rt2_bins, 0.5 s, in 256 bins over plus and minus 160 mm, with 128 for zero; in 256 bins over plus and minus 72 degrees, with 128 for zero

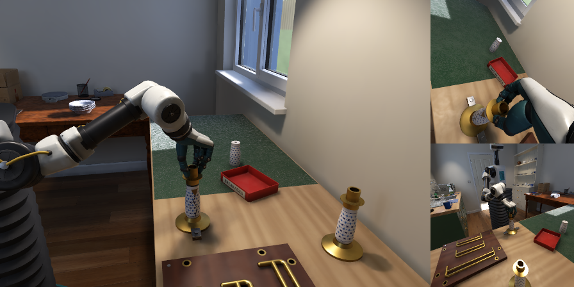R 545 -366 168, 0 0 -100, 92 38 0, 22, tips 15 28 124, 24 65 125, 5 65 125, -10 42 56, -22 42 51. Base. Camera 242 -1007 526, 47 80 -37, 87 -49 2

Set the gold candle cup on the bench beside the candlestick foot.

0 130 127 129 128 128 212 236 127 125 129 128 130 129 129 130 129 128 129 128 128 128 128 128 128 128
